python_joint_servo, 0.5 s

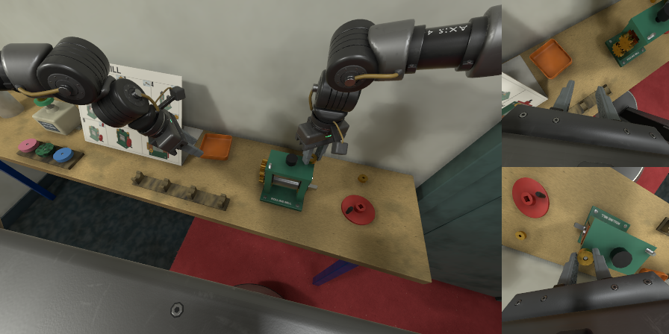R joints 108 8 -113 97 -68 15 -34, 511 -72 1026, 0 0 -100, -54 84 0, 27. L joints 101 60 -103 133 -56 -10 -69, 464 247 1046, 33 -39 -86, -76 -65 0, 41. Torso joints 797. Base. Head 12 54. Camera 120 15 1483, 57 12 -81, 21 -98 0
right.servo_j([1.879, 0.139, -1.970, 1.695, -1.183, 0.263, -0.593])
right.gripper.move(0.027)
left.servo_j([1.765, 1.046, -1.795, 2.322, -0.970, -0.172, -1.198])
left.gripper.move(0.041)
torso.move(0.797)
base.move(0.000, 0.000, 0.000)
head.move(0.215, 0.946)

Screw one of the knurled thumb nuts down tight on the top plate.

right.servo_j([1.856, 0.149, -1.937, 1.684, -1.216, 0.248, 0.537])
right.gripper.move(0.000)
left.servo_j([1.763, 1.044, -1.795, 2.318, -0.969, -0.172, -1.199])
